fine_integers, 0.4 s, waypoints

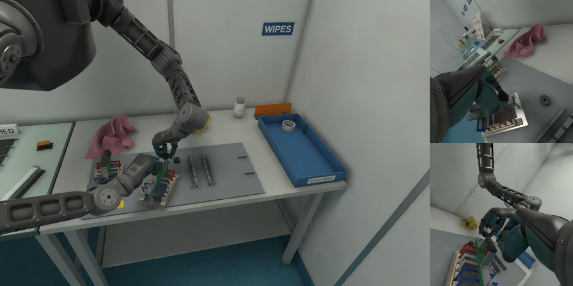R 281 -100 948, 32 62 -71, 32 64 70, 0, tips 21 44 81, 18 48 125, 6 44 74, -10 40 66. L 300 -3 920, -1 1 -100, 100 -3 -1, 12, tips 15 -29 124, 15 -67 125, 6 -45 63, -10 -43 56. Base. Camera 484 -707 1568, 0 78 -63, 100 5 5
28066,-10030,94846,6383,26758,10951,0,2136,4434,8056,1765,4781,12458,618,4359,7418,-1013,4049,6607,30016,-278,91997,-22486,-21766,49,1178,1483,-2920,12439,1494,-6654,12494,637,-4542,6259,-1006,-4300,5574,0,0,0

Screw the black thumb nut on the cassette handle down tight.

28059,-10024,94849,6384,26757,10952,0,2133,4448,8063,1731,4737,12427,613,4317,7497,-1015,4049,6597,30011,-95,91242,-22409,-21883,-139,0,1535,-3826,12200,1623,-5736,12263,638,-4463,6328,-1002,-4220,5653,4,-4,-1
